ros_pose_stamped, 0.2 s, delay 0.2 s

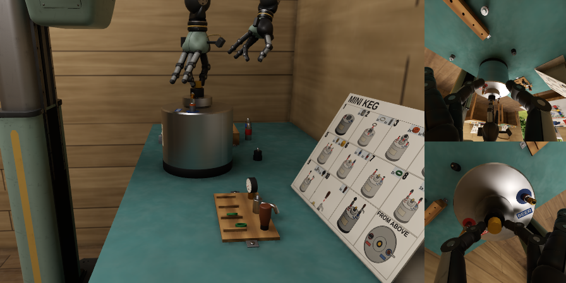R 385 29 280, -1 -1 -100, -57 -82 1, 32, tips 0 -26 145, 23 103 129, 0 23 147, -23 98 134. L 605 256 345, -29 -30 -91, 71 -70 0, 38, tips 0 29 145, 23 -102 129, 0 -27 147, -23 -103 129. Base. Camera 355 -1030 388, 7 96 -28, 100 -7 0
right_pose: {position: {x: 0.3851, y: 0.0288, z: 0.2803}, orientation: {x: 0.955, y: -0.297, z: -0.004, w: 0.005}}
right_gripper: {position: 0.0316}
right_thumb: {thumb_x: 0.0000, thumb_y: -0.0259, thumb_z: 0.1450}
right_index: {index_x: 0.0230, index_y: 0.1026, index_z: 0.1290}
right_middle: {middle_x: 0.0000, middle_y: 0.0234, middle_z: 0.1467}
right_ring: {ring_x: -0.0230, ring_y: 0.0975, ring_z: 0.1336}
left_pose: {position: {x: 0.6053, y: 0.2555, z: 0.3447}, orientation: {x: 0.901, y: 0.378, z: -0.194, w: 0.084}}
left_gripper: {position: 0.0378}
left_thumb: {thumb_x: 0.0000, thumb_y: 0.0285, thumb_z: 0.1450}
left_index: {index_x: 0.0230, index_y: -0.1024, index_z: 0.1292}
left_middle: {middle_x: 0.0000, middle_y: -0.0270, middle_z: 0.1468}
left_ring: {ring_x: -0.0230, ring_y: -0.1027, ring_z: 0.1288}
base: {forward: 0.0000, left: 0.0000, turn_left: 0.000}

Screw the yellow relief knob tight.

right_pose: {position: {x: 0.3853, y: 0.0284, z: 0.2805}, orientation: {x: 0.994, y: 0.108, z: -0.004, w: -0.001}}
right_gripper: {position: 0.0214}
right_thumb: {thumb_x: 0.0000, thumb_y: -0.0209, thumb_z: 0.1450}
right_index: {index_x: 0.0230, index_y: 0.1028, index_z: 0.1288}
right_middle: {middle_x: 0.0000, middle_y: 0.0184, middle_z: 0.1467}
right_ring: {ring_x: -0.0230, ring_y: 0.1021, ring_z: 0.1289}
left_pose: {position: {x: 0.6052, y: 0.2558, z: 0.3446}, orientation: {x: 0.901, y: 0.378, z: -0.194, w: 0.084}}
left_gripper: {position: 0.0380}
left_thumb: {thumb_x: 0.0000, thumb_y: 0.0287, thumb_z: 0.1449}
left_index: {index_x: 0.0230, index_y: -0.1024, index_z: 0.1294}
left_middle: {middle_x: 0.0000, middle_y: -0.0271, middle_z: 0.1468}
left_ring: {ring_x: -0.0230, ring_y: -0.1023, ring_z: 0.1294}
base: {forward: -0.0001, left: -0.0001, turn_left: 0.000}
